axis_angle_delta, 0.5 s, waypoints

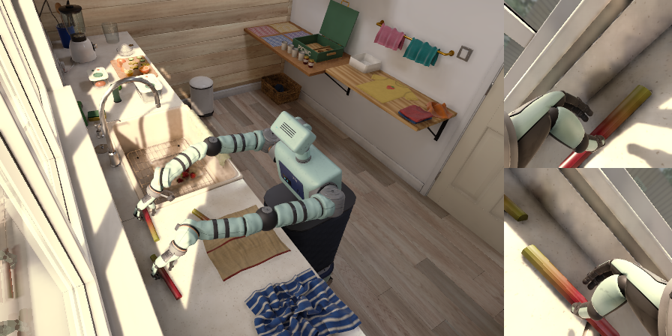R 779 -150 945, 0 0 -100, 100 -1 0, 35, tips 13 15 105, 18 63 106, 3 63 105. L 810 131 946, 9 0 -100, -99 -12 -9, 36, tips 12 -15 104, 18 -64 105, 4 -63 106. Base. Camera 921 822 2063, -42 -62 -67, -85 52 6

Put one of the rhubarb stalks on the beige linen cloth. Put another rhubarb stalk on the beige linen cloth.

right position: 0.2 0.0 -2.4; rotation: -0.02 -0.99 -0.15 0.1; gripper: 3.5; thumb: 0.0 0.0 0.0; index: 0.0 0.0 0.0; middle: 0.0 0.0 0.0
left position: 0.2 0.0 -2.4; rotation: 0.95 -0.14 0.28 0.2; gripper: 3.6; thumb: 0.0 0.0 0.0; index: 0.0 0.0 0.1; middle: 0.0 0.0 0.0
base: 0.0 0.0 0.0
